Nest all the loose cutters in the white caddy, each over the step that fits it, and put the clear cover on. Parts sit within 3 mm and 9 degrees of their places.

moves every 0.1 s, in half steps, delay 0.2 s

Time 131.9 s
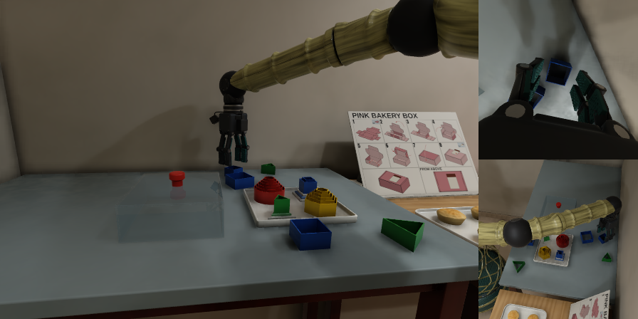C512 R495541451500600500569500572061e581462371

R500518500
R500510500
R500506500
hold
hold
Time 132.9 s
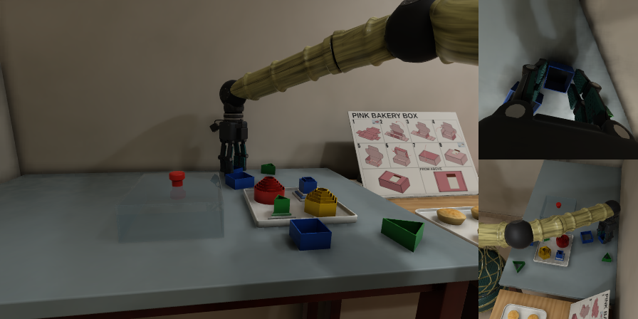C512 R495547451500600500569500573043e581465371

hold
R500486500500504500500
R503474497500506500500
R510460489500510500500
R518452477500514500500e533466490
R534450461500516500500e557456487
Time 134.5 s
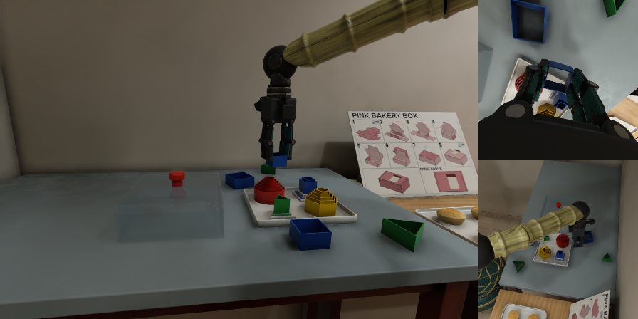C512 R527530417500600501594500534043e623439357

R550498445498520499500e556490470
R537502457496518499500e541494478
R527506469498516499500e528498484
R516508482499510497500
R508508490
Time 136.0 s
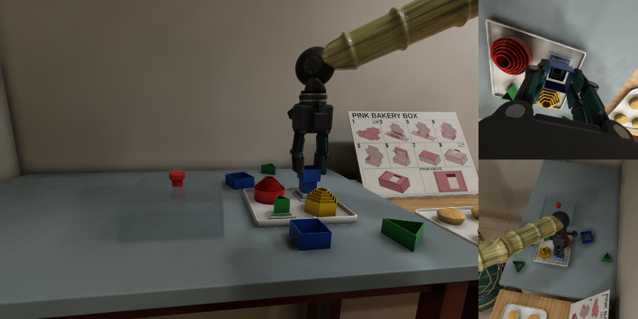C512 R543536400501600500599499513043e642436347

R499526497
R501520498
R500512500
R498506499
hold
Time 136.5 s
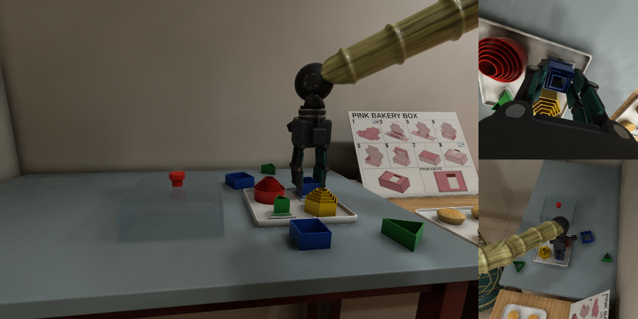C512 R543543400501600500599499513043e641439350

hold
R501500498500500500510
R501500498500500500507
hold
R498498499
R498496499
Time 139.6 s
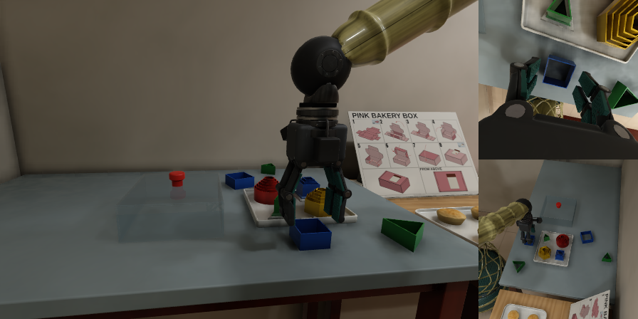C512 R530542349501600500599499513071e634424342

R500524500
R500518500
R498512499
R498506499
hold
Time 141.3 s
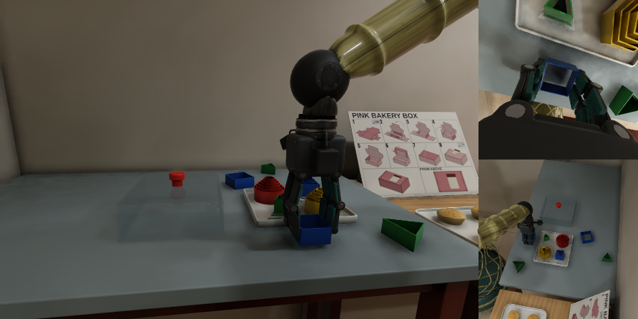C512 R531545350501600500599499513053e633426344

R520452580e534512492
R523460596e532518500
R526470601e522520505
R524476605e513518506
R525480603e508518509
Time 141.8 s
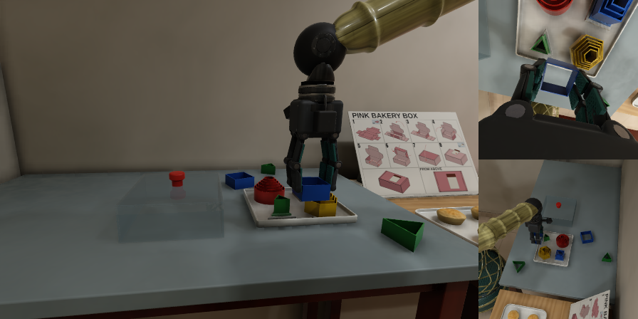C512 R535532367500600500599500513053e642428341

R524486594e503516511
R520494580e496514513
R514504561503502499500e494512513
R507512542
R503516522
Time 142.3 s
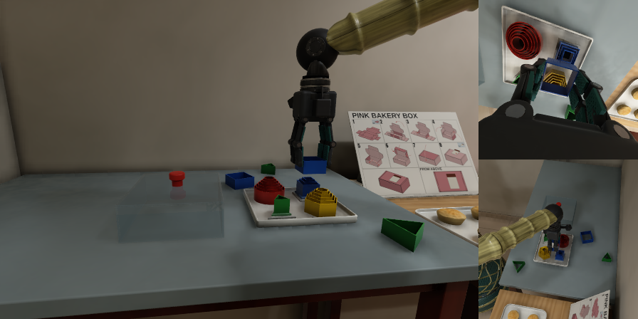C512 R541527394500600499599500513053e644433344

R501514509
hold
hold
hold
hold
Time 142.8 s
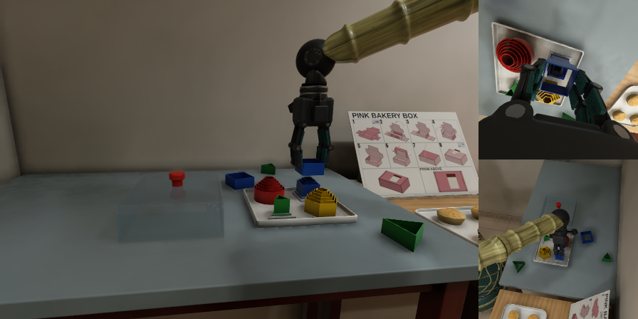C512 R543530400501600500599499512053e643435346

R500512500
R500524500
R498536499
R498540499e498516512
R501540498
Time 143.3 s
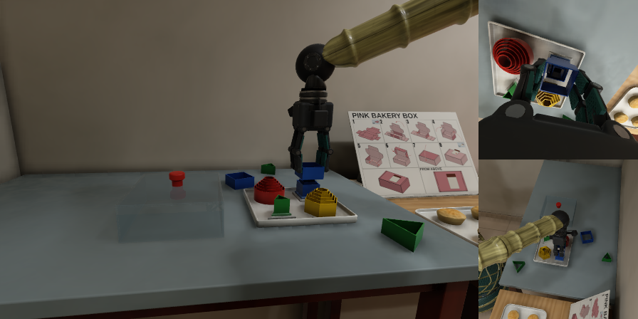C512 R543534400501600500599499512053e642436347

R501538498
R498530499
R498520499
R499512497
R501506498
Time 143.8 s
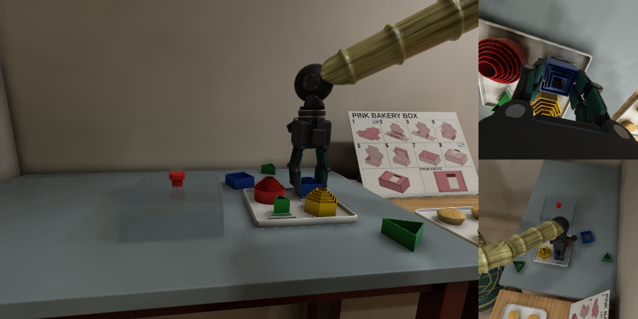C512 R543544400501600500599499512053e640439350

R500502500
hold
hold
R499500497500500500507
hold
hold
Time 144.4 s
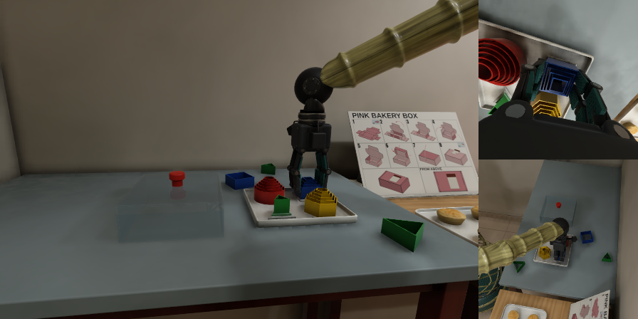C512 R543545400501600500599499512053e640439350

hold
R500496500
R500486500
R498472499e508496494
R496456501500498500500e509492490
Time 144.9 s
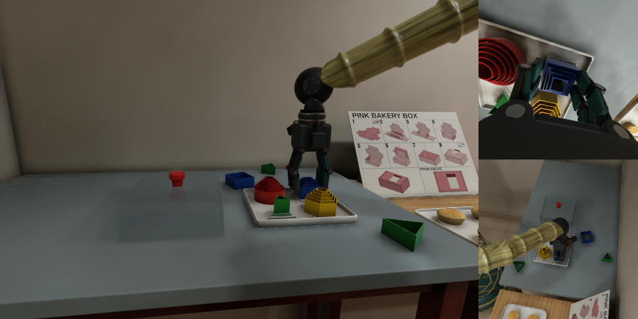C512 R543545400501600500599499512060e640439350

R492446506500496500500e504486489
R479450514500492500500
R461460523500488500521
R439476537500486500500
R426490547500486500500e424504534
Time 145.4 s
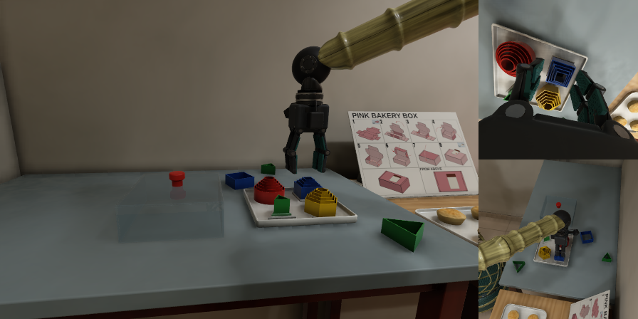C512 R540533402500600500599500517060e640437348

R415502554500484500500e413516541
R410514557500482500500e406522543
R410520557502480501500e405526538
R413522553502482501500e411530534
R424524546502484501500e420534531
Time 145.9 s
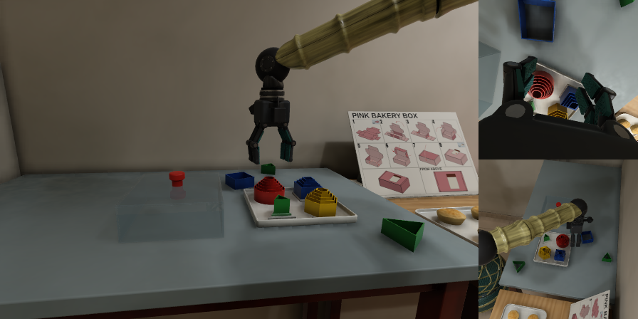C512 R518532416501600499595500532081e619438357

R439526539502486501500
R457528528502486501500
R471526518501488503500
R484522510
R496516505502498501500
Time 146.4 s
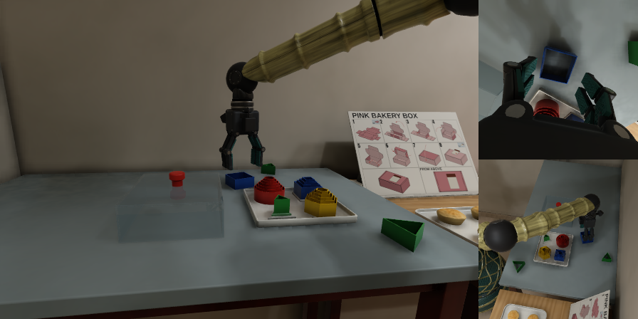C512 R501539426501600500589499545081e598447364

R499506502
hold
hold
hold
R502508501
R500518500
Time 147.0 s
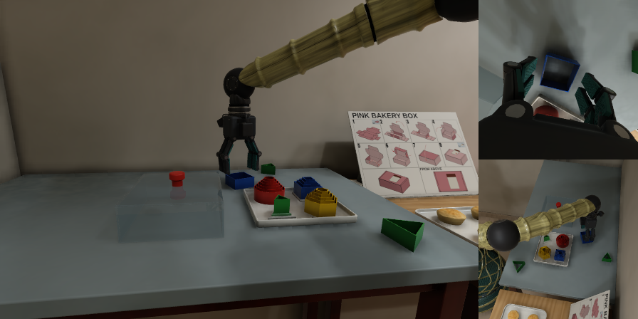C512 R500542427500600500588500547081e596449366

R501524498
R501522498
R500518500
R498512499
hold
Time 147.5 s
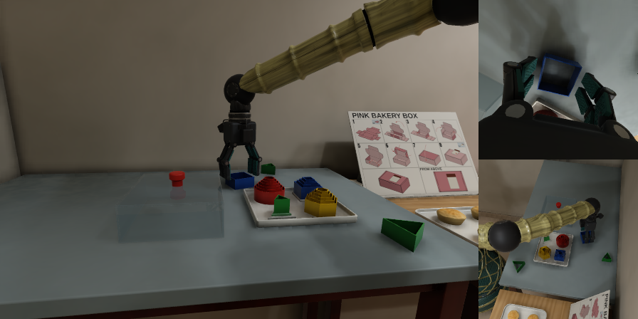C512 R500547427500600500588500547081e596450366

hold
R501498498500500500479
Re505508504
R500500500
hold
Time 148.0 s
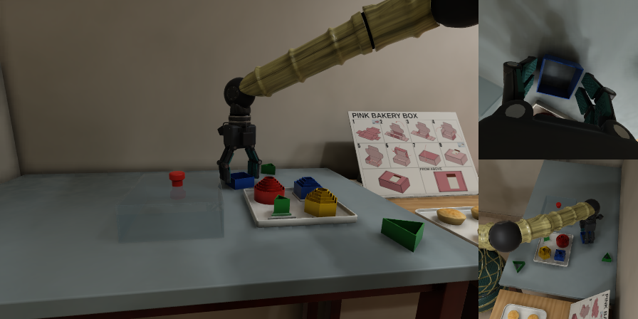C512 R500548427500600500588500547077e595451366

hold
hold
R501488498500502500500
R503472497500504500500
R514454490500506500500
R528446480500510500500
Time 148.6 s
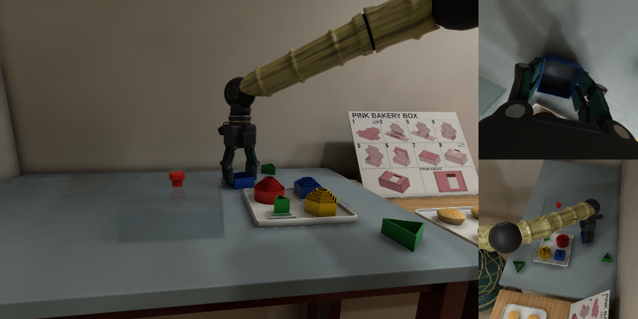C512 R500547427500600500589500546063e596451367

R549444468500514500500e559462475
R568448455498516499500e577462471
R583458447498516499500e589462466
R588466443498518499500e595466462
R589474441498518499500e595474460
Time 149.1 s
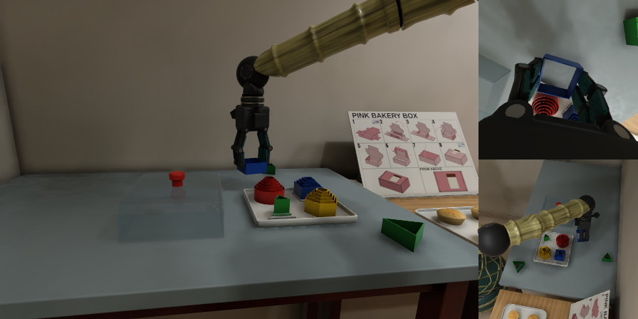C512 R511534421500600501593500537063e609442361

R588478443499518497500e592480457
R578484448499518497500e583486460
R568494453498516499500e570494466
R552504464498514499500e552498475
R537512476499510497500e534502486
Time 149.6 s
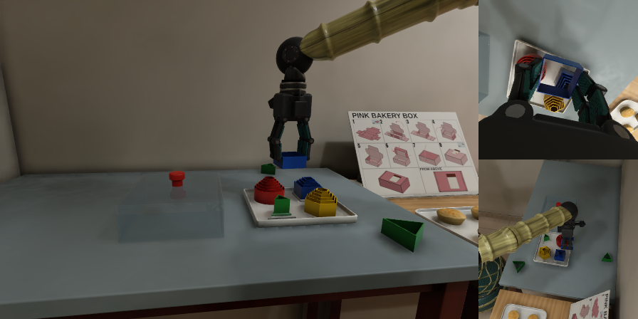C512 R534528406500600501598500521063e634435350

R519516487499506497500
R506516494500504500500
R501508498500502500500
hold
R500498500
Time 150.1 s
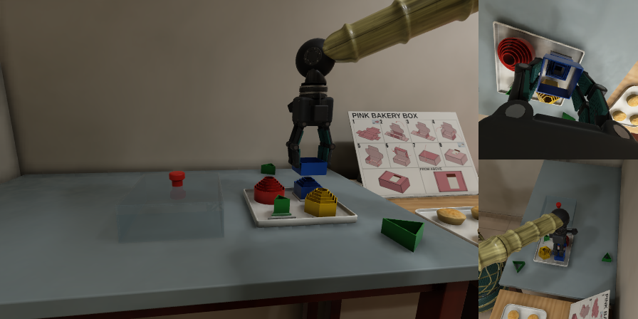C512 R543531400500600500599500513063e643435346

hold
R500502500
R500512500
R498524499
R498536499
R500544500e496516511
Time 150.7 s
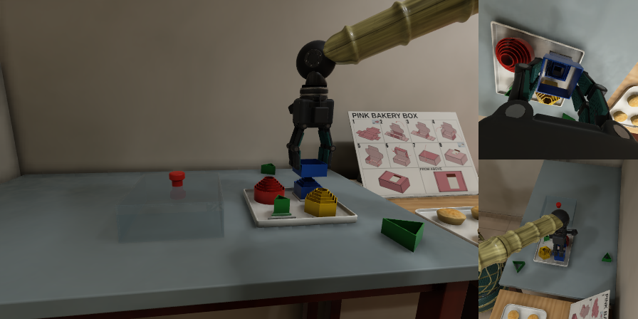C512 R543532400500600500599500512063e643436346

R500544500e498518512
R500540500e496516511
R498532499e495510509
R499522497e498508506
R499514497
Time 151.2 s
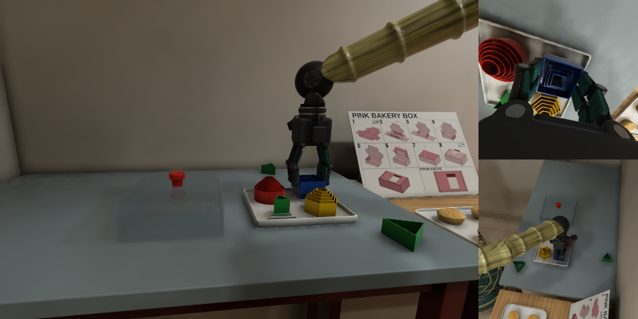C512 R543543400500600500599500512063e641439350

R501508498
hold
hold
R498500499500500500510
R498500499500500500507
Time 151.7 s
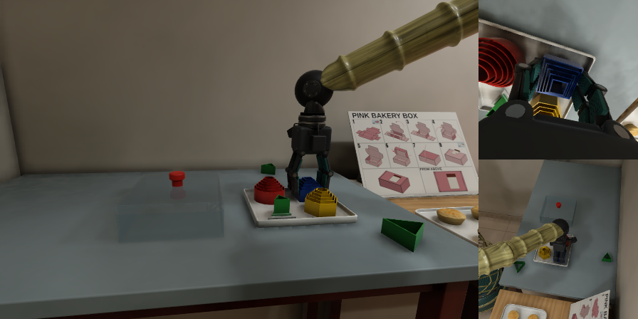C512 R543547400500600500599500512063e640441351

hold
hold
R500496500
R500486500
R498472499
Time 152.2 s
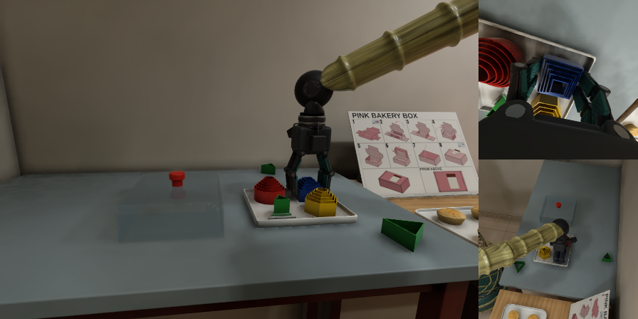C512 R543547400500600500599500512070e640441351

R498458499
R497452501e508488488
R494458517e499492496
R490470537e483496507
R481482559e467502518
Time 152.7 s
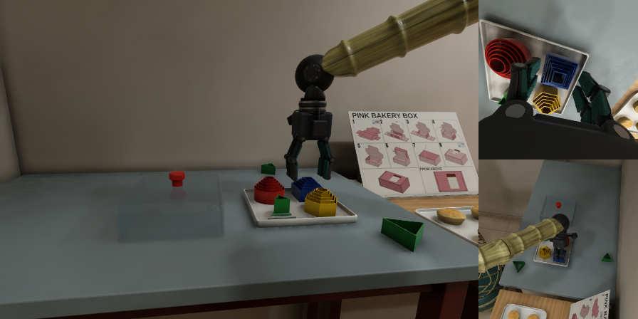C512 R542537401500600500599500512070e642438348

R474488578500500500490e451508526
R471494589e443514532
R470498598503498499500e438520534
R466500603e431526536
R466500603e429528536
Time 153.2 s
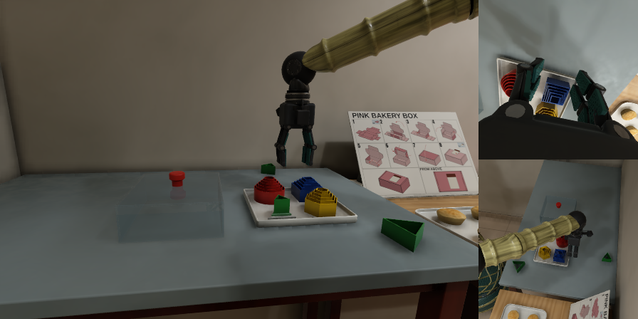C512 R537533420500600499599500513060e632439353

R469500601e427532535
R469504599e425536534
R472512585e431538530
R477514570
R485518552
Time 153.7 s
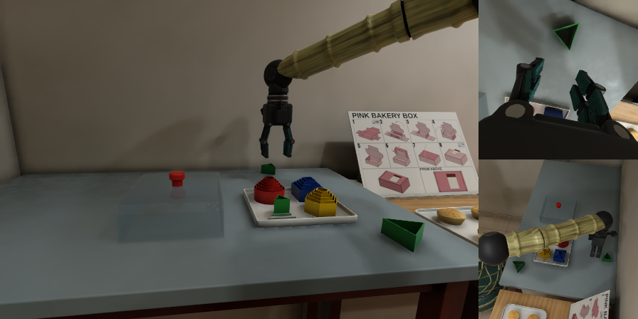C512 R528534447501600499599500513060e611448364

R489520534
R494520519
R497514508
hold
hold
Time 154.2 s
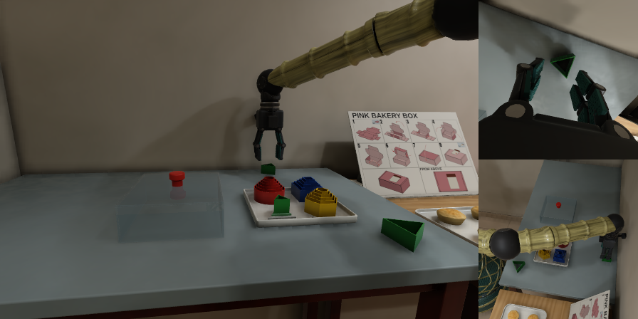C512 R525539458500600500599500513060e600455368

hold
hold
R500506500
R500514500
R500520500
R498522499
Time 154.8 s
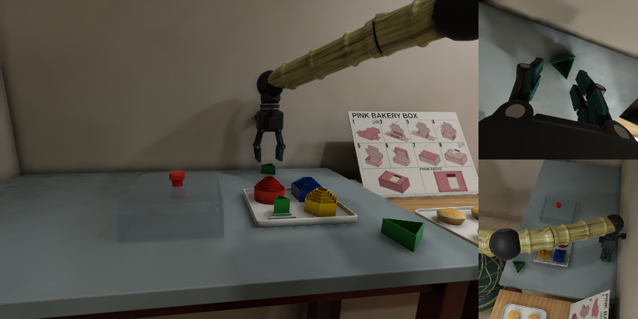C512 R525540458500600500599499513060e600456368

R499522497
R501522498e505514504
R500516500
R500510500
hold
